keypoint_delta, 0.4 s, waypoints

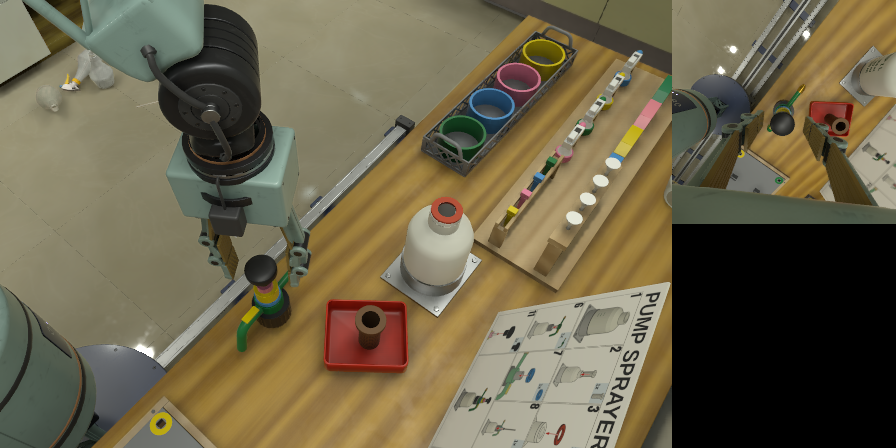R -116 652 369, 0 100 0, 99 0 -14, 80. Base. Camera 1597, -2 83 56, 100 2 0

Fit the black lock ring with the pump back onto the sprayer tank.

R499581500501501500501500500 B500500500
